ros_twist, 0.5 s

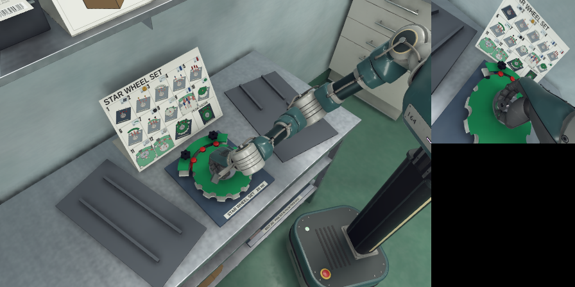R 573 -157 865, 0 0 -100, 42 -91 0, 17, tips 14 30 124, 24 63 126, 5 62 125, -10 43 56, -22 42 51. Base. Camera 719 401 1812, -14 -58 -80, -98 22 1

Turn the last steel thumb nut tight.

twist: {linear: {x: 0.000, y: -0.001, z: 0.000}, angular: {x: 0.00, y: 0.00, z: -0.02}}
gripper: {position: 0.018}
thumb: {thumb_x: -0.010, thumb_y: -0.053, thumb_z: 0.018}
index: {index_x: 0.005, index_y: 0.032, index_z: 0.011}
middle: {middle_x: 0.000, middle_y: 0.024, middle_z: 0.010}
ring: {ring_x: 0.000, ring_y: 0.000, ring_z: 0.000}
little: {little_x: 0.000, little_y: 0.000, little_z: 0.000}
cmd_vel: {linear: {x: 0.000, y: 0.000}, angular: {z: 0.000}}
